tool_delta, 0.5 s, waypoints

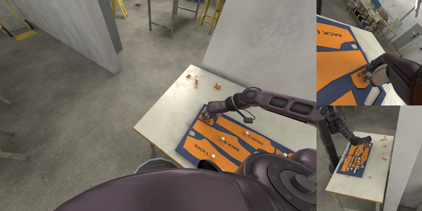R 249 512 251, -4 100 1, -99 -4 13, 5, tips 13 30 104, 20 47 105, 5 50 105, -8 34 52, -17 32 48. Base. Camera 1341, 0 85 53, 100 0 0

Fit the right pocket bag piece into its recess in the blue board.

R500500499500500500505t500497500i500503500m500504500r500500500l500500500 B500500500
